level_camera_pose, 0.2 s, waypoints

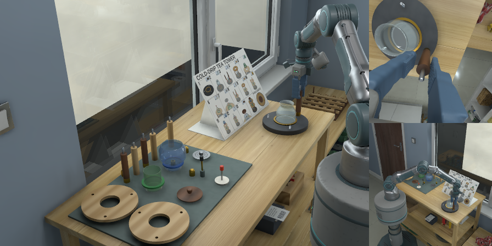R 480 823 1820, 0 100 0, 63 0 78, 31. Base. Camera 946, -2 46 89, 100 4 0
R620706705500600500563500578031 B500500500

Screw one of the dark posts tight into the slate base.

R618706705500600501515499599031
